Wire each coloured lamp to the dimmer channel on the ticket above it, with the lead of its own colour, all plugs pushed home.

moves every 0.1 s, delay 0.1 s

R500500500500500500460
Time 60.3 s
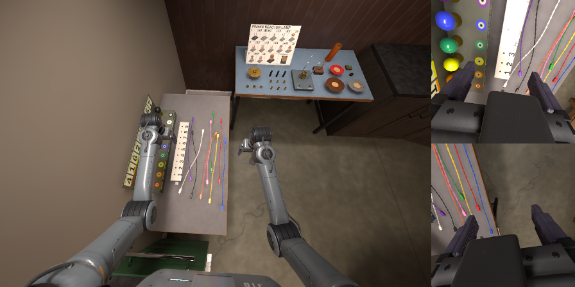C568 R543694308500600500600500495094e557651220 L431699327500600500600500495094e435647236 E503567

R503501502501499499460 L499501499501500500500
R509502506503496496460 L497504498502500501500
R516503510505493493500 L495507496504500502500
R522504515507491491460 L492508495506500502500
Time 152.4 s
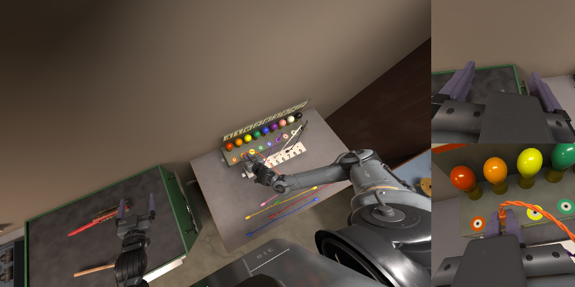C569 R545720317469564570592500540013e618619275 L424659253472540587596518522094e474625123 E475568

hold
R500501500
hold
R500500500
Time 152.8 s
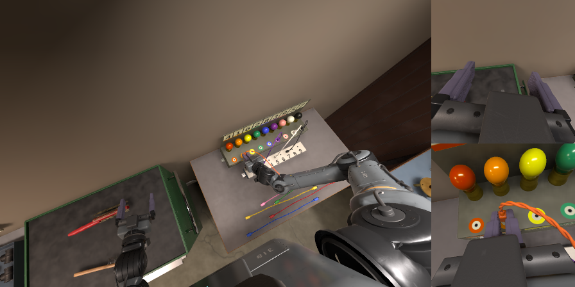C569 R545721318467563570590500543013e617620275 L424659253472540587596518522094e474625123 E475568

hold
hold
R500502500501500500500
R500504501502500500500
R500505500
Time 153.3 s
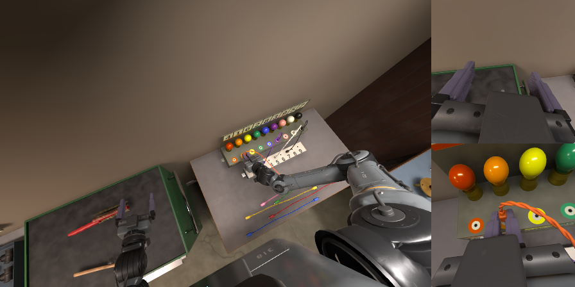C569 R545722318467562571590500543013e616621275 L424659253472540587596518522094e474625123 E475568

R499505500
R500505499499500499500
R501506498
R501510497498500499500
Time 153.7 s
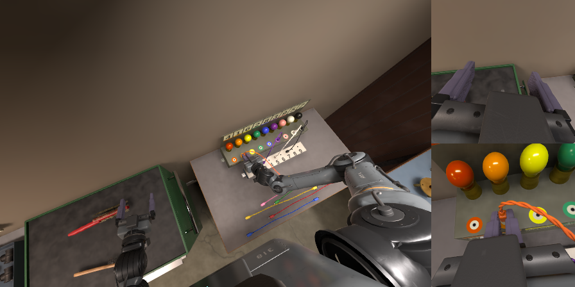C569 R544724318467562571591499542013e615623274 L424659253472540587596518522094e474625123 E475568

R501513495497500498500
R501514494496500498500
R502515493495500498500
R502513493
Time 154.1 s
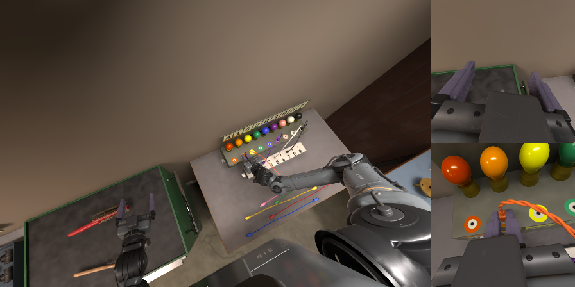C569 R545726318468562571591499542013e614624274 L424659253472540587596518522094e474625123 E475568

R501512493
R501507496498499498500
R500502499500499499500
R500501499
R500501500500500500500
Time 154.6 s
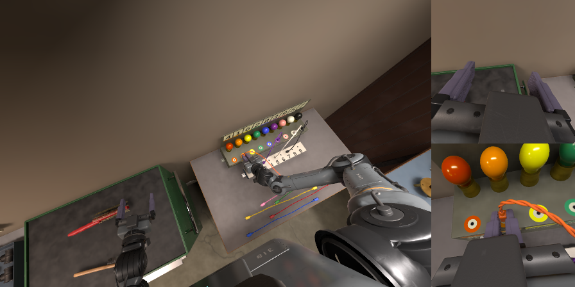C569 R545726318467562571591499542013e614624273 L424659253472540587596518522094e474625123 E475568

hold
hold
R500500500
hold
hold
hold
R500500500500500500513
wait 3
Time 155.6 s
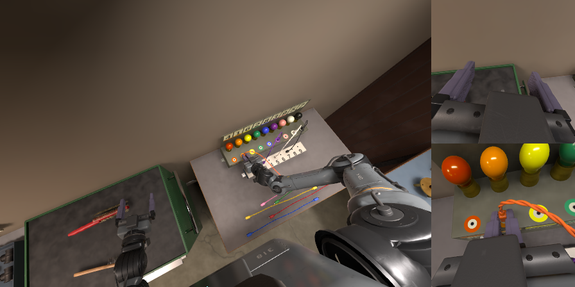C569 R545726318467562571591499542013e614624274 L424659253472540587596518522094e474625123 E475568

hold
hold
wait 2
R505497489497499499500
R510493478492497497500
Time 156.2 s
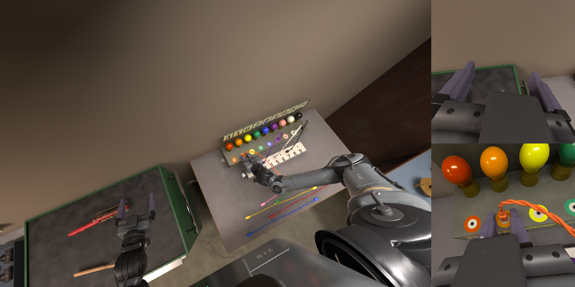C569 R545726318467562571591499542026e614624274 L424659253472540587596518522094e474625123 E475568

R518489467489495495500
R521485461487495493500
R524483458485494492500
R526483459485494492500e526462504
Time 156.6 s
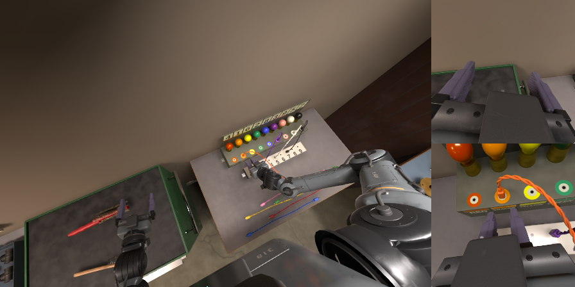C569 R552721304469575559588500547026e625613274 L424659253473540587596518522094e474625123 E475568

R530483463485494491500e523461503
R532484466485494491500e521461501
R534487469486494491500
R537490473486494490500
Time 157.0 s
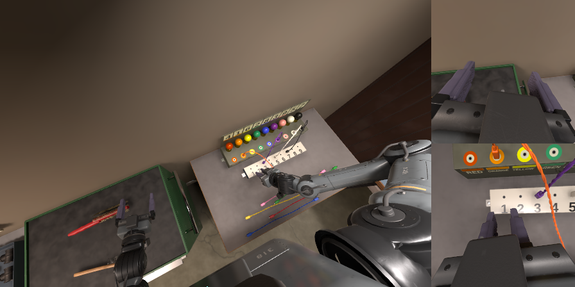C569 R566712286476591535583500556026e638592275 L424659253473540587596518522094e474625123 E475568

R539492477486494490500
R540495482486494489500
R541500485486494489500
R541503489486494489500
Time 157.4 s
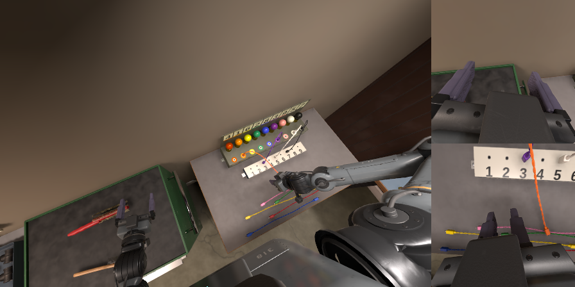C569 R581709277488598516578500563026e642582274 L424658253473540587596518522094e474625123 E475568

R542506491487494488500
R541509495487495488500
R538513496487495488500
R536517498488494487500
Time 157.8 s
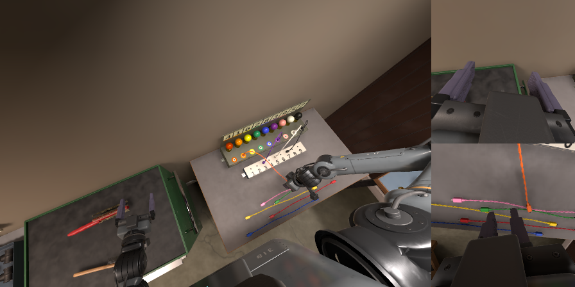C569 R602712272506600493571500570026e641581275 L424658253472540587596518522094e474625123 E475568

R533521499488494487500
R530524500488494487500
R526526501489494486500
R521529502490494486500e469539516
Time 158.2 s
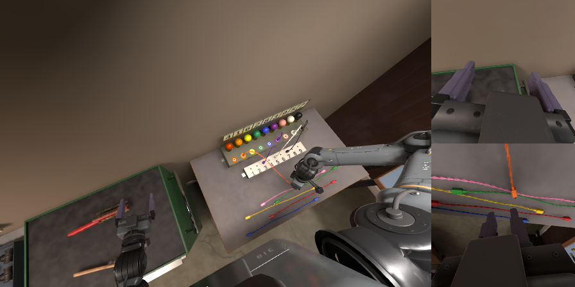C569 R615720272524595479565500576026e636590278 L424658253472540587596518522094e474625123 E475568

R516532502490494486500
R511532503490494487500
R505528501492495489500
R502521501495497491500
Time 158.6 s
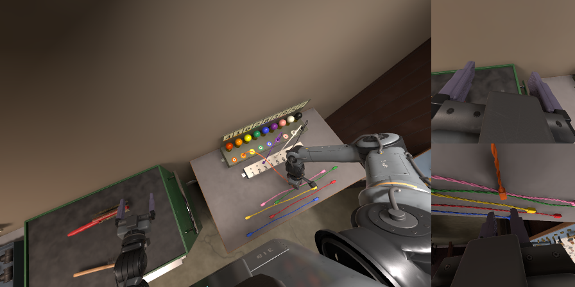C569 R623733273545583468558500581026e621608284 L424658253472540587596518522094e474625123 E475568

R500511501498498495500
hold
hold
hold
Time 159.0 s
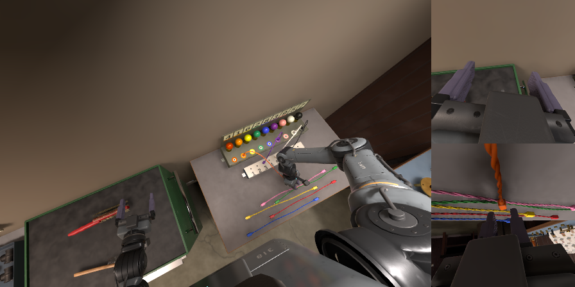C569 R623739273553578465555499583026e612616285 L424658253472540587596518522094e474625123 E475568

hold
hold
R500502500501501503500
R501504500503502506500
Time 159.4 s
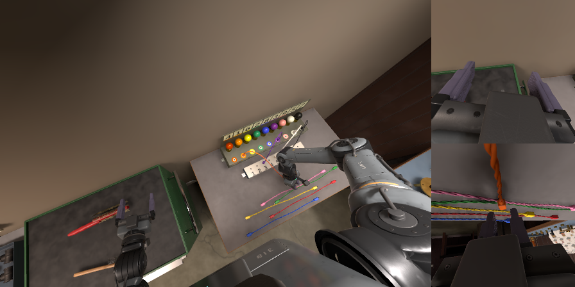C569 R623739273553578466555499583026e612616285 L424658253472540587596518522094e474625123 E475568

R502506499504502507500
R501509500505502508500
R500511500
R500511500502500502500
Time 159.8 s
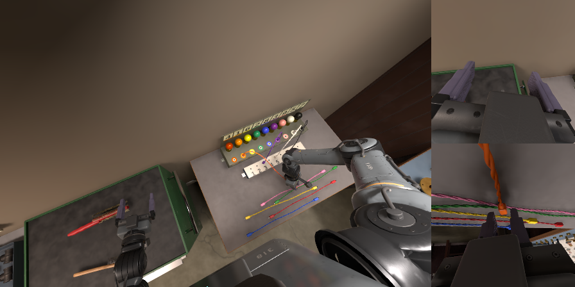C569 R624742273543585469558501582026e617613283 L424658253472540587596518522094e474625123 E475568

R499507500
hold
hold
hold
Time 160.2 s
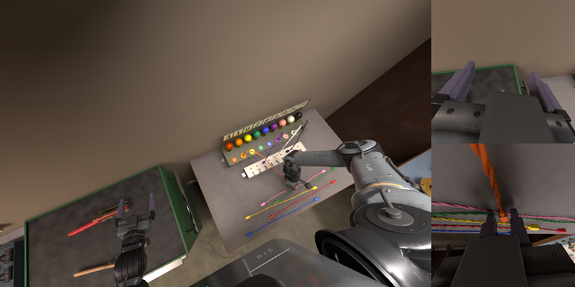C569 R624745273542586470558500582026e617615282 L424658253472540587596518522094e474625123 E475568

R499501500500500500474
hold
R500500500
hold
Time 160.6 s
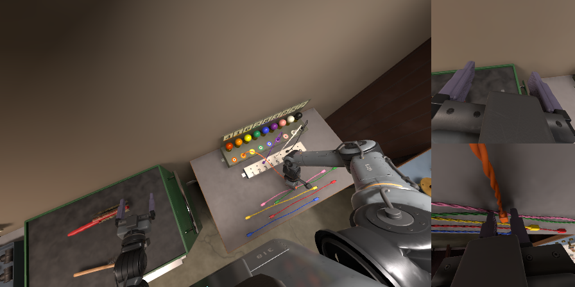C569 R624745273542586470558500582020e617615282 L424658253472540587596518522094e474625123 E475568

hold
hold
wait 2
R499495500502502503500
R498489499504504506500
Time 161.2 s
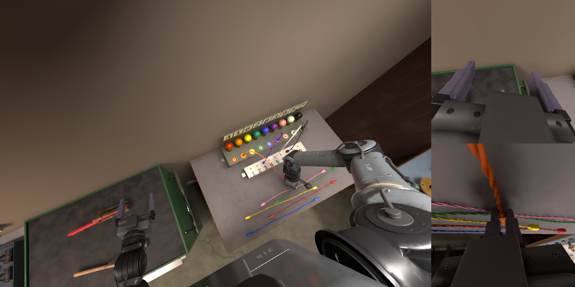C569 R623745273541586471558500581013e617615282 L424658253472540587596518522094e474625123 E475568

R496484499507506509500
R489482500509508512500
R483482501511508513500
R479484501511508512500
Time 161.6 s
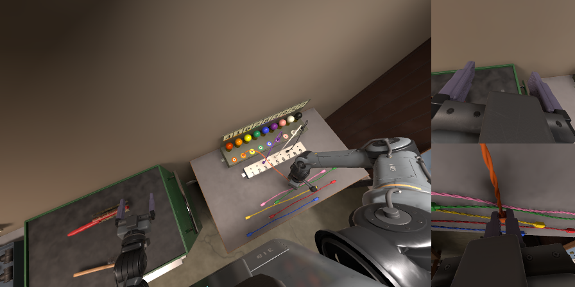C569 R620737272525594478566500575013e628604279 L424658253473540587596518522094e474625123 E475568

R475486502511508512500
R473489503512508512500
R473491503512508511500
R471492503512508511500
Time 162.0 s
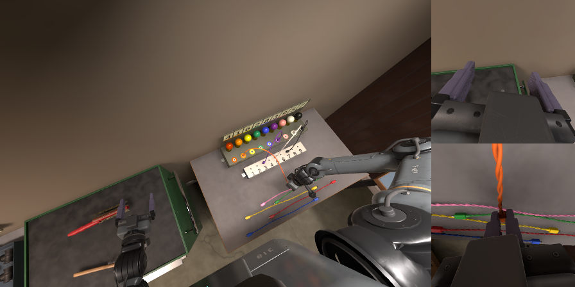C569 R609732273506600493575500566013e636594275 L424658253473540587596518522094e474625123 E475568

R469493504513509511500
R468494505513508510500
R467496506514508509500
R466497507514508509500e496513497
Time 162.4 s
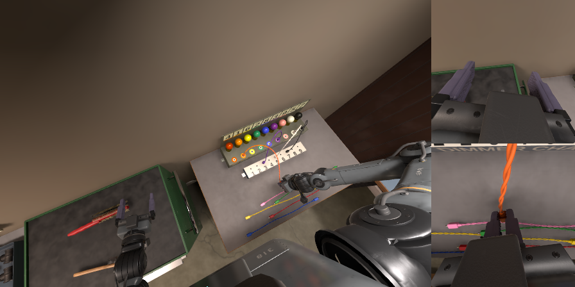C569 R595729276491599513583500556013e639592273 L424658253472540587596518522094e474625123 E475568

R466498508514508509500e493518497
R465498510515508508500e491524495
R466499511515508507500
R466501514515508507500
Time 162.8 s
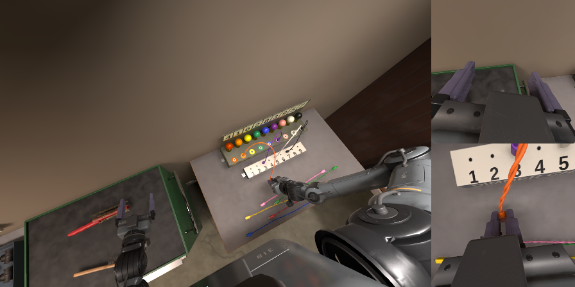C569 R579728279481592536589500546013e636600271 L424659253472540587596518522094e474625123 E475568

R466502517515509507500
R467502519515509506500
R471503522516508505500
R475505524515508505500
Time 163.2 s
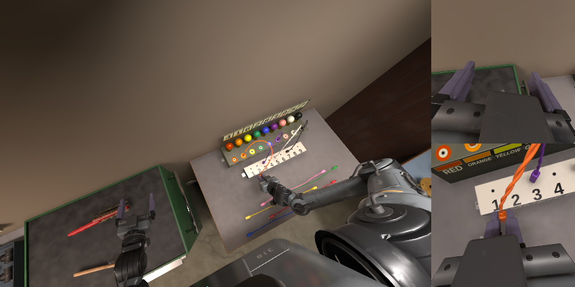C569 R565728287479579558594500534013e628615266 L424658253472540587596518522094e474625123 E475568

R481504523513507504500
R487503522511505503500e478521495
R493503517508504502500
R496502512505503501500
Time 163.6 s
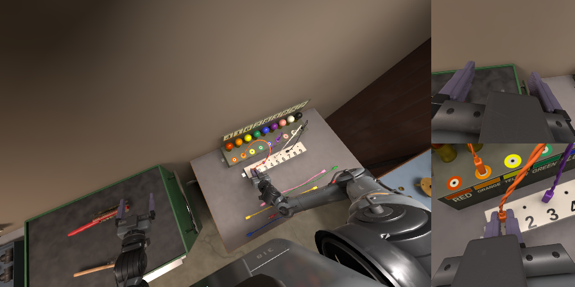C569 R557730297481565573597500525013e618627262 L424658253472540587596518522094e474625123 E475568

R498501506
R499500501501500500500
hold
hold
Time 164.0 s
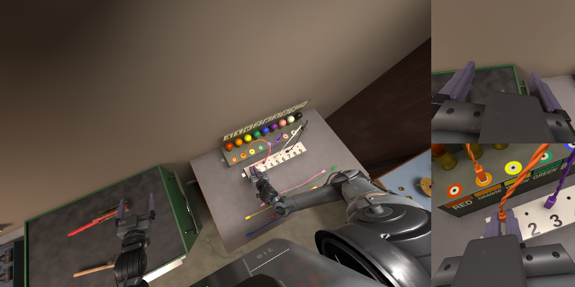C569 R556731299482563576597500523013e615630261 L424658253472540587596518522094e474625123 E475568

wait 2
R501501500
R501502501
R500504501
R500504500
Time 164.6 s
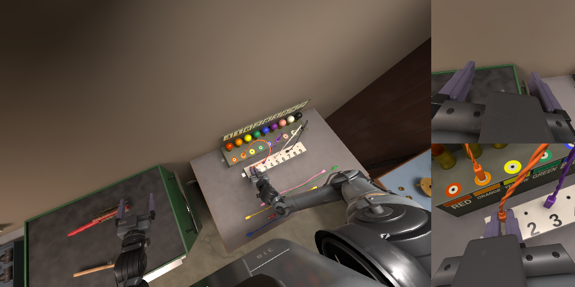C569 R557731299482563576597500523013e615630261 L424658253472540587596518522094e474625123 E475568

R500505499499500500500
R500506498
R500509497498500499500
R501512496496500499500
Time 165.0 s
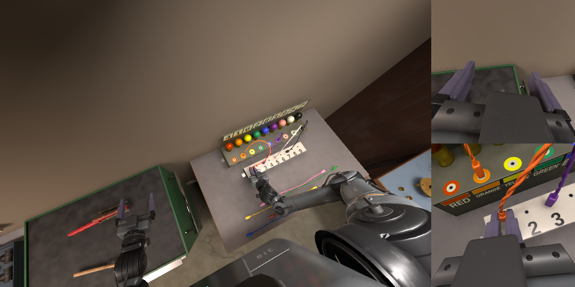C569 R556733299482563576597501523013e614631260 L424658253472540587596518522094e474625123 E475568

R501512495
R501512494496500499500
hold
hold
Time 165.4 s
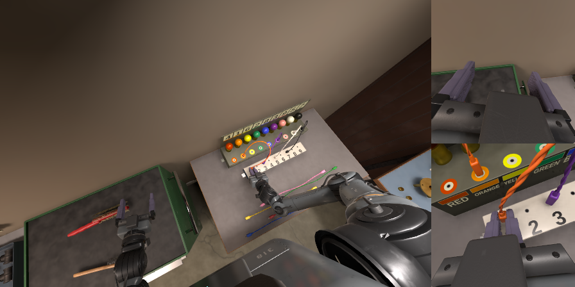C569 R556735299482563575598501522013e613632260 L424659253472540587596518522094e474625123 E475568

R501506497498499499500
R501502499500499499500
R501501499
hold
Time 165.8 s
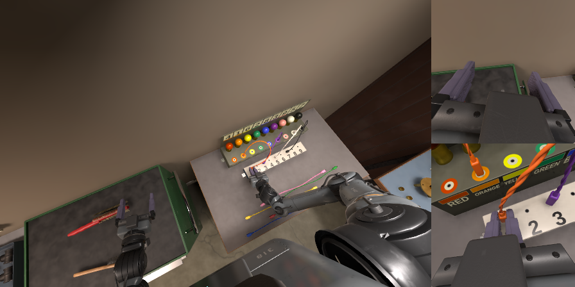C569 R557734299482563576597501523013e613632260 L424658253472540587596518522094e474625123 E475568

hold
hold
R501501500500500500513
hold
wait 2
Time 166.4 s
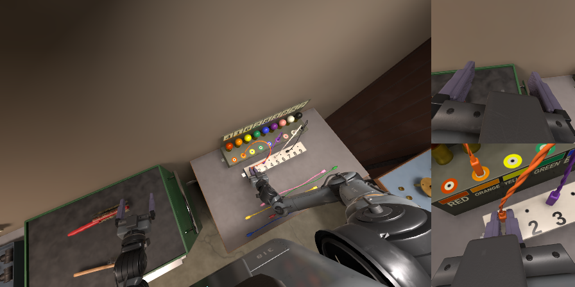C569 R557734299482563576597501523017e613632260 L424658253472540587596518522094e474625123 E475568

hold
hold
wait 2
R501497493497503499500
R502494486493506498500
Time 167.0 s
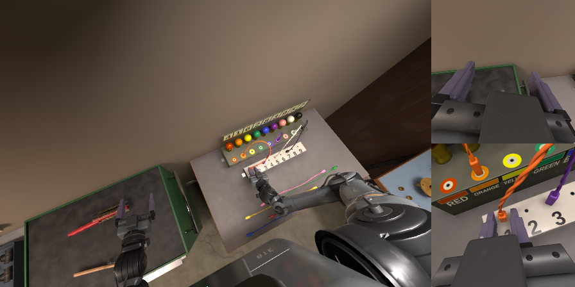C569 R557734299483564575597500522026e613632260 L424658253472540587596518522094e474625123 E475568

R505491480489509498500e510491504
R506488476487512498500e512489504
R507487475486513499500e513489502
R507488474486512500500
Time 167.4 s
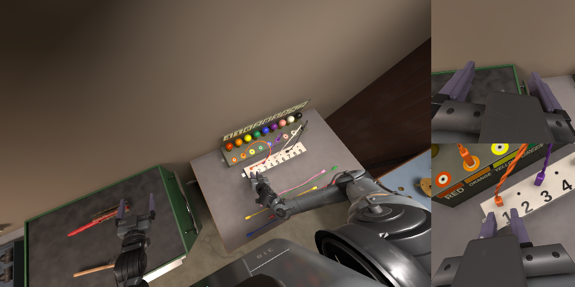C569 R559730289495576565600500507026e618628261 L424658253472540587596518522094e474625123 E475568

R507488476486512500500
R507490476486513501500
R507492476486513502500
R508493476486512502500
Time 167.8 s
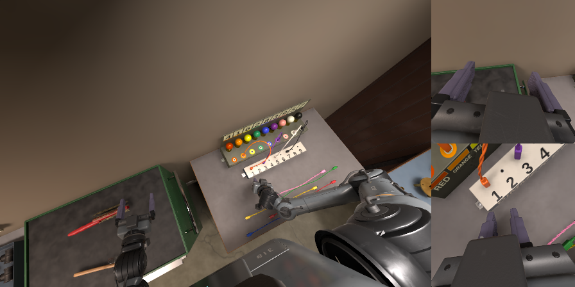C569 R562725278505588546599501487026e625623260 L424658253472540587596518522094e474625123 E475568

R507495477486512503500
R506496477486512504500
R507498477486512504500
R508500478486512505500
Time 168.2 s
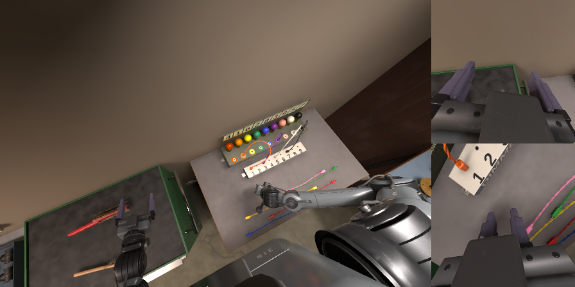C569 R565723268508596525595501469026e633616254 L424658253473540587596518522094e474625123 E475568

R507502479486512506500e507497480
R507503480486513506500e504498486
R506505481487513507500
R506508481487513507500
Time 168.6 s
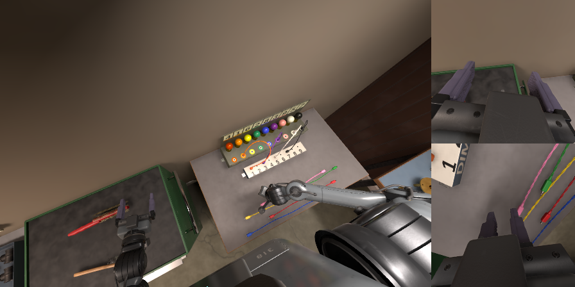C569 R568723259502600504587500451026e637614245 L424659253472540587596518522094e474625123 E475568

R506510483488512508500
R505510486489512509500
R505512488489512509500
R503514489489512510500
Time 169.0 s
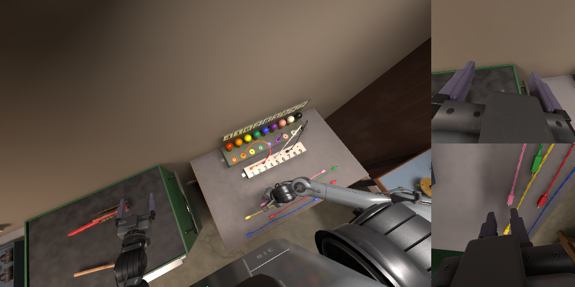C569 R571729251486598485574500433026e638613242 L424659253472540587596518522094e474625123 E475568

R502515491490513511500
R503516493491513511500
R502516496491512511500
R501516498492511511500
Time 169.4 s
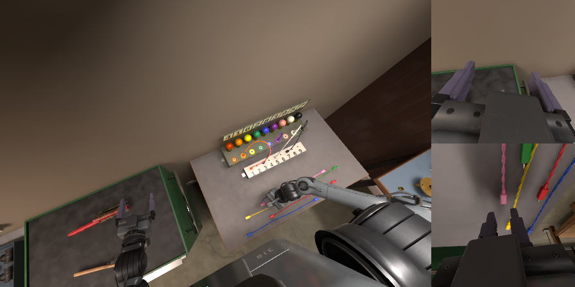C569 R573735248469592476562500421026e638614240 L424659253472540587596518522094e474625123 E475568

R500514499494510509500
R501511499496507507500
R500505500498504504500
R500501501
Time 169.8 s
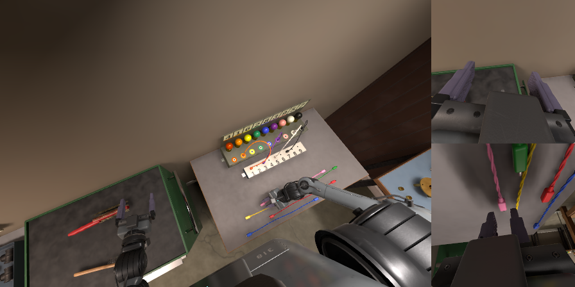C569 R573740247454585474551500414026e635618238 L424659253472540587596518522094e474625123 E475568

hold
hold
R499507499
R499513498
R499513498
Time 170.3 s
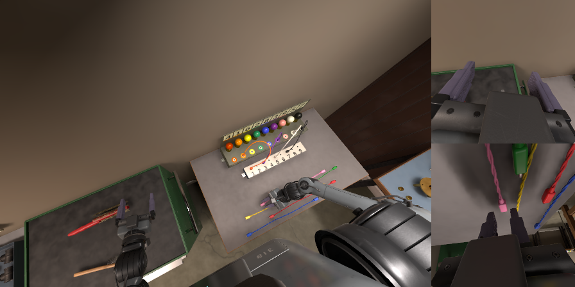C569 R573742247454585474550500413026e634620237 L424659253472540587596518522094e474625123 E475568

R500510499
hold
R500501500
hold
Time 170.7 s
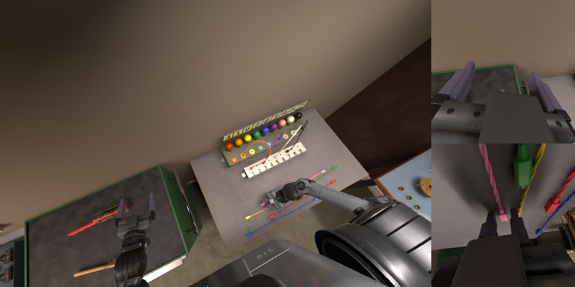C569 R572746247454585474550500413026e631623237 L424659253472540587596518522094e474625123 E475568

hold
R500500500500500500474
hold
hold
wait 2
